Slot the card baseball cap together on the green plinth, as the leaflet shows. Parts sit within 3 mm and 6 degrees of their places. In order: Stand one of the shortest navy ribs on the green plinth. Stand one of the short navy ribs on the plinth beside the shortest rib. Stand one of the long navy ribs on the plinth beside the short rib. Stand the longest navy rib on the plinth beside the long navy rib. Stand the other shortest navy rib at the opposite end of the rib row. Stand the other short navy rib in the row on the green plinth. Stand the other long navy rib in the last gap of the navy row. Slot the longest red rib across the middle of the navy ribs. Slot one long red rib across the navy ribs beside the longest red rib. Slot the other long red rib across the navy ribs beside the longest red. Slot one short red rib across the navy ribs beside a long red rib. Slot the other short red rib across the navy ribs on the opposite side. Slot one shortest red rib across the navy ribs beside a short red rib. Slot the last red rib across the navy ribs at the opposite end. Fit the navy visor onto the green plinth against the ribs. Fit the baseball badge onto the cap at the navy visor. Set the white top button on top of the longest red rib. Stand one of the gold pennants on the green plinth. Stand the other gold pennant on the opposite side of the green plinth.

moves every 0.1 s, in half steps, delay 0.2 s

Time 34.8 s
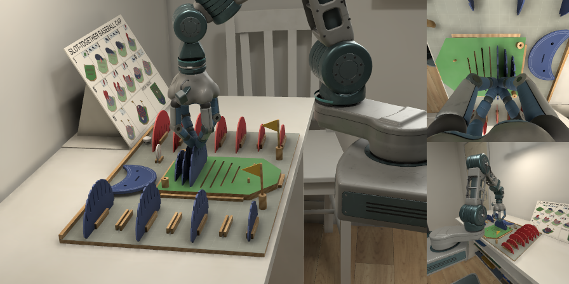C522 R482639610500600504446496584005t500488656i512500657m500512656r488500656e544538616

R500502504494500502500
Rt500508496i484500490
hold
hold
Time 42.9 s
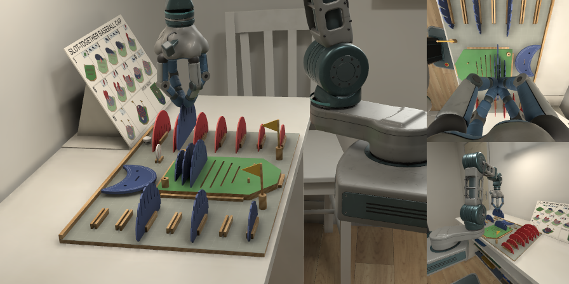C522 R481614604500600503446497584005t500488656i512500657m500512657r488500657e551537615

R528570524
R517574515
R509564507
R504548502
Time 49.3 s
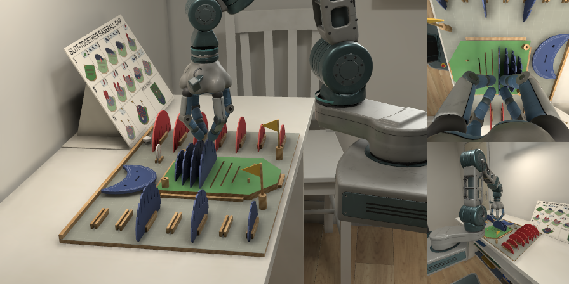C522 R489633606498600501446499584019t500481658i519500658m500519658r481500658e554536617

R530496409
R532500403500500498500
R534502401
R534506401498500498500
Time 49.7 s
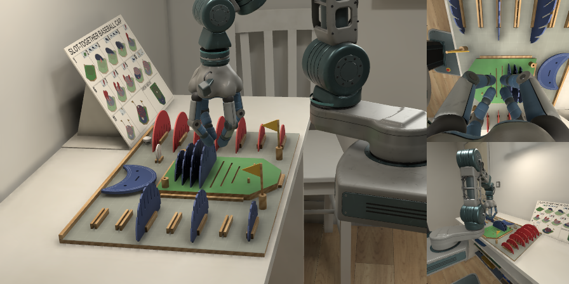C522 R495631587498600501446498584019t500481658i519500658m500519658r481500658e556536614

R532508401498500498500
R532512403
R532518405
R529524413
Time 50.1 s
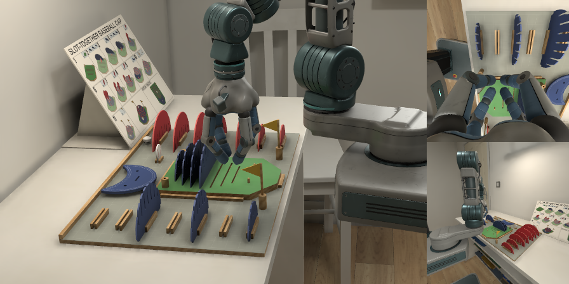C522 R503633566499600501446499584019t500481658i520500658m500519658r481500658e553536607

R526528426
R520532446498500498500
R513534465
R505530484
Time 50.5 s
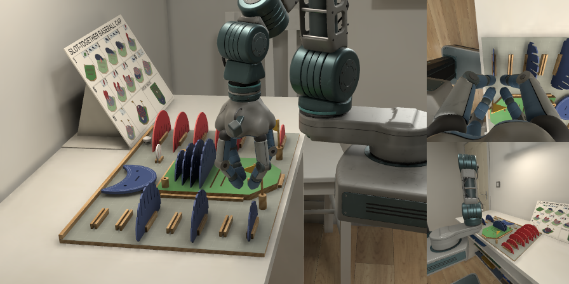C522 R509639550500600501446499584019t500481658i520500658m500519658r481500658e547536598

R502522496
R500512502
hold
hold
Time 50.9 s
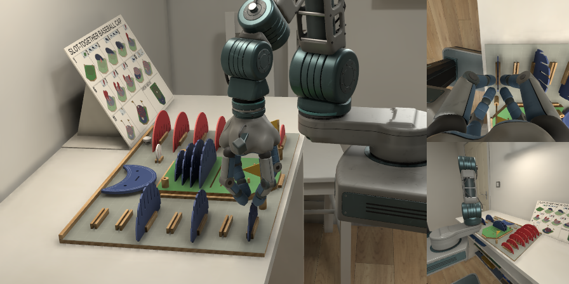C522 R509644548500600500446500584019t500481658i520500658m500519658r481500658e545537594

hold
R500508500
R500516500
R500520500
R500518500
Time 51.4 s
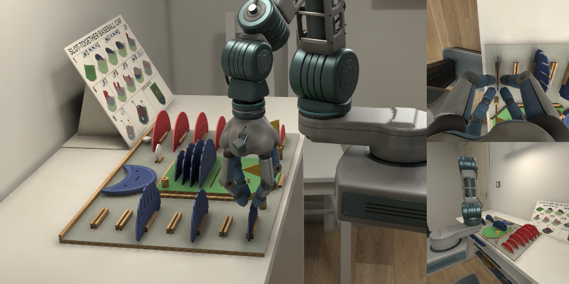C522 R509645548500600500446500584019t500481658i520500658m500519658r481500658e544537593

hold
R500504500
hold
Rt500505500i494500500m500495500r505500500
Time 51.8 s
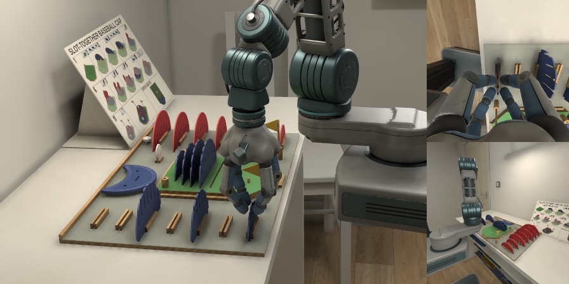C522 R509648548500600500446500584019t500481658i520500658m500519658r481500658e543537592

hold
Rt500505500i494500500m500495500r505500500
Rt500505500i494500500m500495500r505500500
Rt500501500i499500500m500495500r505500500
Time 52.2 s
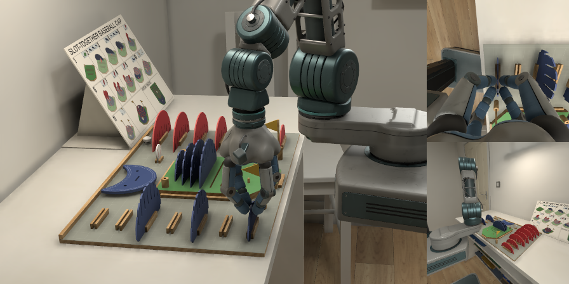C522 R509649548500600500446500584011t500485658i515500658m500516658r484500658e543537592

Rt500502499i497500498m500498499r502500499
Rt500506496i490500494m500492495r508500495
Rt500511494i483500491m500486491r514500491
Rt500512493i481500489m500482489r518500489
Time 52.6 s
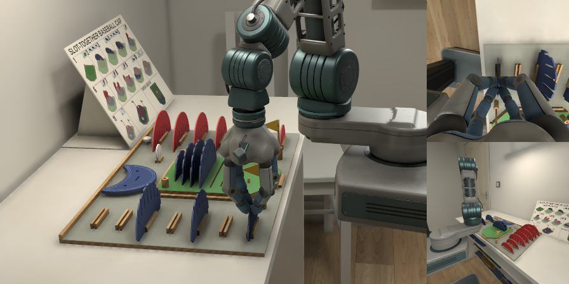C522 R509648548500600500446500584007t500487657i513500658m500513658r487500658e543537592

Rt500511494m500483490r517500490
R500494500
R500484500
R500472502
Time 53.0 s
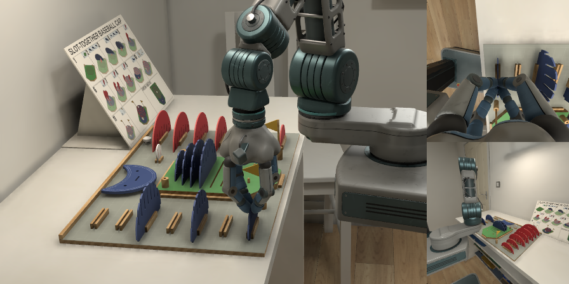C522 R509648548500600500446500584004t500488656i512500657m500512657r488500657e543537592

R500462502
R500446504
R499428508
R498418518502500500500
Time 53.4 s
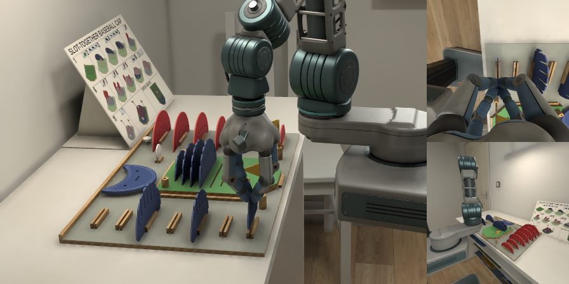C522 R509640548500600500446500584004t500488656i512500657m500512657r488500657e547536597

R497418530e524498546
R496432545
R495452561504500498500
R492476571
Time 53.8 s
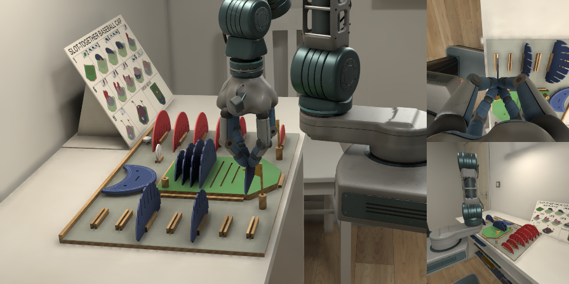C522 R509623555500600500446500584004t500488656i512500657m500512657r488500657e553536607

R489498585
R490516599504500500500
R491532603
R488544601504500500500
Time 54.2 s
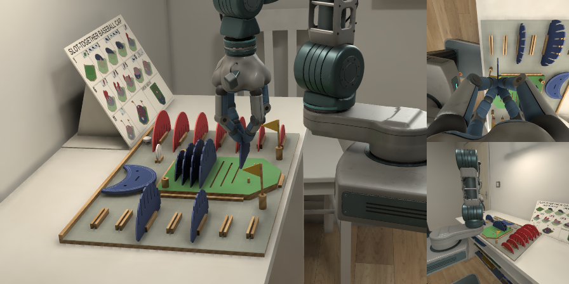C522 R507621573501600502446498584004t500488656i512500657m500512657r488500657e560536615

R490548599
R492550593
R491550585504500500500
R492546571
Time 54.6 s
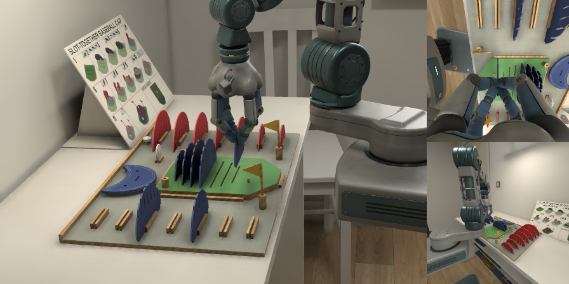C522 R504632594501600504446498584004t500488656i512500657m500512657r488500657e563536618

R494544553
R499538532
R499528514
R498516502
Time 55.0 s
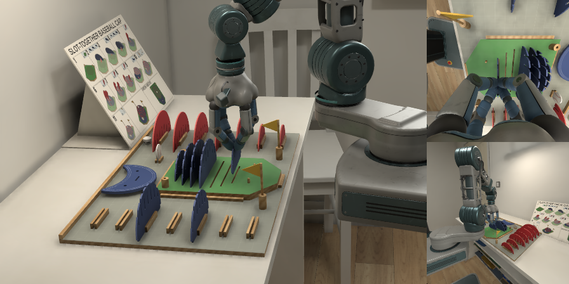C522 R503641606502600505446497584004t500488656i512500657m500512657r488500657e560536619

R500508500
hold
hold
hold
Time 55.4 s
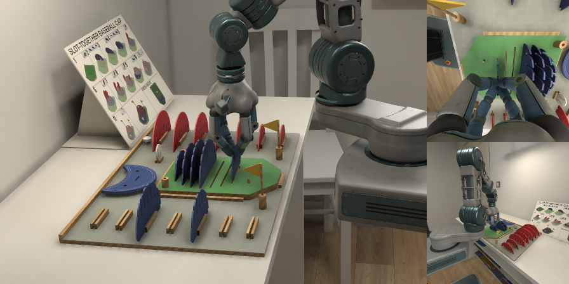C522 R503644606501600505446496584004t500488656i512500657m500512657r488500657e558536618

hold
hold
hold
R498500498
R498502496
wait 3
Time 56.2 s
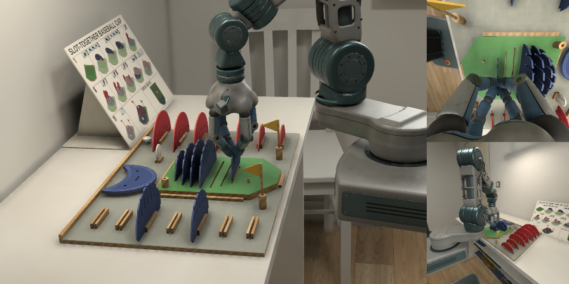C522 R503644606501600505446496584004t500488656i512500657m500512657r488500657e558536618

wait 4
R500504500
R500508500
hold
R500504500
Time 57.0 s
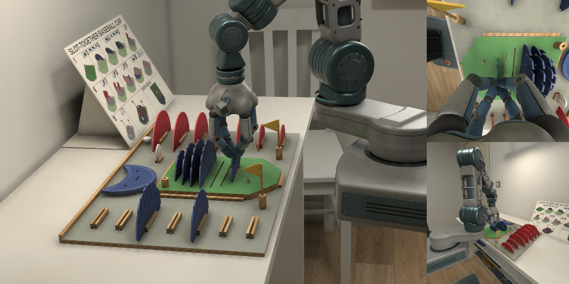C522 R503645606501600505446496584004t500488656i512500657m500512657r488500657e557536618

R500504500
R500504500500500502500
hold
R502504500498500502500
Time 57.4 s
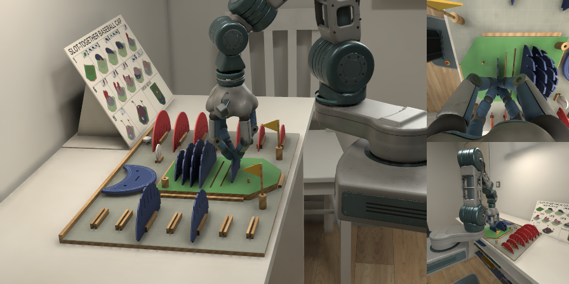C522 R503646606501600505446496584004t500488656i512500657m500512657r488500657e557536618

R502506500494500502500
R502504504492500503500e505502516
R501502506492500503500e505502516
R500502504494500502500e505502510
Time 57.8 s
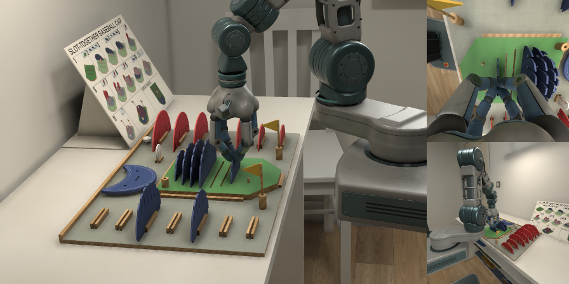C522 R503647606499600502446498584004t500488656i512500657m500512657r488500657e558536619

R500502500496500500500
hold
hold
hold
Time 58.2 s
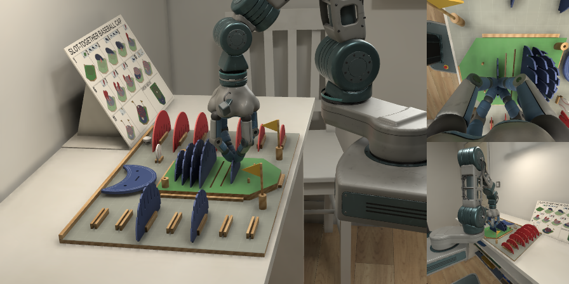C522 R503647606498600499446500584004t500488656i512500657m500512657r488500657e558536621

Rt500507496i486499492m501487493r512499493
Rt500503499i495500498m500496498r504500498
Rt500499500i501500500m500501500r499500500
Rt500497500i503500500m500503500r497500500
Rt500496500i504500500m500504500r496500500
